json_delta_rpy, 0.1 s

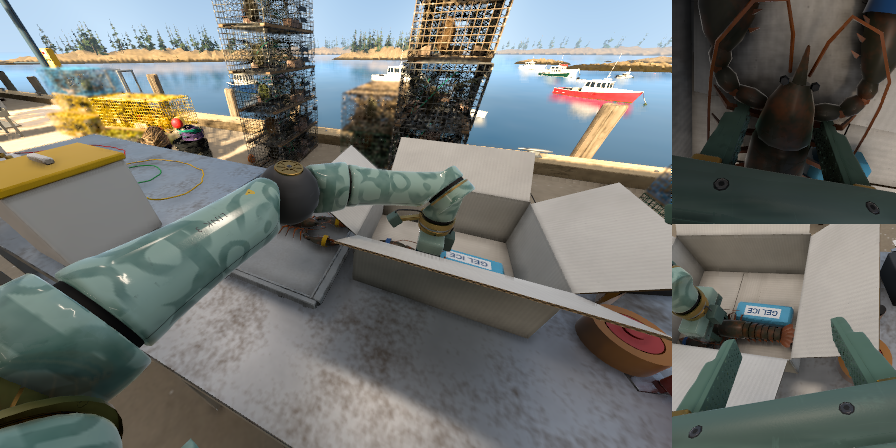R 573 -199 1080, 68 33 -65, 44 -90 1, 78. L 650 54 789, 0 0 -100, 99 13 0, 53. Base. Head 31 38. Camera 227 44 1205, 68 40 -61, 51 -86 0

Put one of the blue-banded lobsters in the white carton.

{"left": {"position": {"x": 0.4, "y": 0.1, "z": -2.2}, "rotation": {"roll": 0.1, "pitch": 0.1, "yaw": 0.0}, "grip": 0.41}}
